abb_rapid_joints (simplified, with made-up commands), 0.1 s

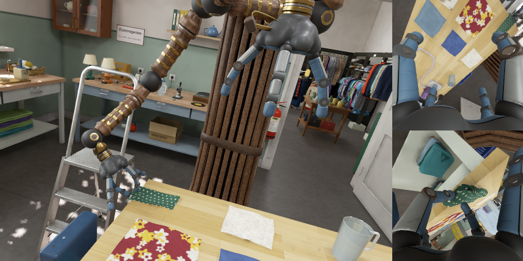R joints -94 -28 86 59 76 -79 -120, 457 -321 864, -7 70 -71, -7 70 71, 30, tips 0 -25 179, 142 0 161, 0 25 179, -146 0 157. L joints -57 87 85 103 -88 -96 45, 682 146 1428, 0 0 -100, 0 -100 0, 195, tips 0 110 179, 110 0 179, 0 -110 179, -110 0 179. Torso joints 715. Camera 1272 141 1524, -91 -25 -34, -32 93 17
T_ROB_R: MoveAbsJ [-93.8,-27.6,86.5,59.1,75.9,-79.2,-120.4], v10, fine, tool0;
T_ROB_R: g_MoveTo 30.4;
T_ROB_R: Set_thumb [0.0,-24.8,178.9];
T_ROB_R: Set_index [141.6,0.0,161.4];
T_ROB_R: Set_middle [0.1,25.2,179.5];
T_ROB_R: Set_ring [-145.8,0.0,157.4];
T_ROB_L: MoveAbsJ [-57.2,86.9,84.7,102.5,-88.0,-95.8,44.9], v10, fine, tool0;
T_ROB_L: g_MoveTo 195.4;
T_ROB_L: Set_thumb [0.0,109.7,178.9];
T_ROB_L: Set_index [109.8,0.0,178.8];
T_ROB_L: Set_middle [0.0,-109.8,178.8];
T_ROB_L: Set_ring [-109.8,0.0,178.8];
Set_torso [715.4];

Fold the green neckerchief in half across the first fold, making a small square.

T_ROB_R: MoveAbsJ [-94.6,-27.8,87.0,58.7,76.2,-79.1,-120.4], v40, fine, tool0;
T_ROB_R: g_MoveTo 19.4;
T_ROB_R: Set_thumb [0.0,-21.2,177.3];
T_ROB_R: Set_index [145.2,0.0,158.0];
T_ROB_R: Set_middle [0.1,19.7,176.3];
T_ROB_R: Set_ring [-145.5,0.0,157.7];
